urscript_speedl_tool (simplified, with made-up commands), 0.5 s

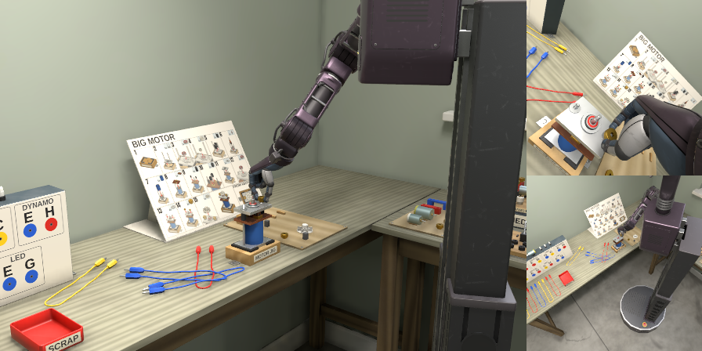R -5 450 1448, 0 100 0, -79 0 61, 8, tips 12 24 104, 13 53 105, 5 37 58, -8 34 51, -18 33 47. Base. Camera 599, 0 26 97, 100 0 0

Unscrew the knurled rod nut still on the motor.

speedl(in_tool([0.001, -0.002, 0.000, 0.00, 0.01, -2.22]), a=5)
rq_move(255)
set_thumb([0.000, 0.009, -0.002])
set_index([0.004, -0.008, -0.002])
set_middle([0.000, 0.001, -0.006])
set_ring([-0.001, 0.003, -0.005])
set_little([-0.001, 0.004, -0.007])
set_base([0.000, 0.000, 0.000])
